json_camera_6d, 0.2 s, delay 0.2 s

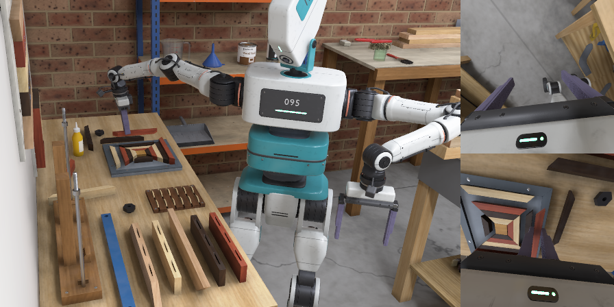R -455 -102 2235, 7 89 46, -34 -41 85, 19. L 383 244 1482, -6 91 42, -98 -12 13, 128. Base. Camera 957, 6 -91 -42
{"right": {"position": [-0.455, -0.102, 2.235], "rotation": [-0.939, 0.213, -0.270, -0.337, -0.413, 0.846], "gripper": 0.019}, "left": {"position": [0.383, 0.244, 1.482], "rotation": [-0.165, 0.404, -0.900, -0.984, -0.122, 0.126], "gripper": 0.128}, "base": [0.000, 0.000, 0.000]}

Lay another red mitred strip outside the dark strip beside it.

{"right": {"position": [-0.456, -0.073, 2.245], "rotation": [-0.939, 0.212, -0.269, -0.336, -0.413, 0.847], "gripper": 0.000}, "left": {"position": [0.383, 0.244, 1.482], "rotation": [-0.165, 0.403, -0.900, -0.984, -0.122, 0.126], "gripper": 0.128}, "base": [0.000, 0.000, 0.000]}
